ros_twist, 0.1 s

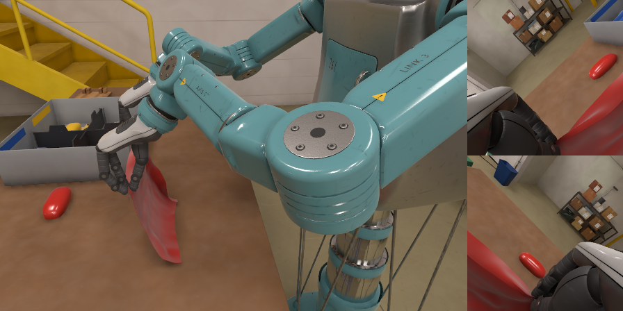R 539 -140 187, 7 0 -100, 100 3 7, 0, tips 13 38 125, 21 52 126, 4 51 126. L 537 75 189, 7 0 -100, -100 2 -7, 0, tips 14 -36 125, 17 -50 125, 4 -50 126. Base. Camera 420 583 510, -13 -87 -48, -99 15 0

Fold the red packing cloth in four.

right_twist: {linear: {x: 0.012, y: 0.011, z: 0.110}, angular: {x: 0.00, y: 0.00, z: 0.00}}
right_gripper: {position: 0.000}
right_thumb: {thumb_x: 0.000, thumb_y: 0.000, thumb_z: 0.000}
right_index: {index_x: 0.000, index_y: 0.000, index_z: 0.000}
right_middle: {middle_x: 0.000, middle_y: 0.000, middle_z: 0.000}
left_twist: {linear: {x: 0.026, y: 0.003, z: 0.106}, angular: {x: 0.03, y: -0.10, z: -0.09}}
left_gripper: {position: 0.000}
left_thumb: {thumb_x: 0.000, thumb_y: 0.000, thumb_z: 0.000}
left_index: {index_x: 0.000, index_y: 0.000, index_z: 0.000}
left_middle: {middle_x: 0.000, middle_y: 0.000, middle_z: 0.000}
cmd_vel: {linear: {x: 0.000, y: 0.000}, angular: {z: 0.00}}
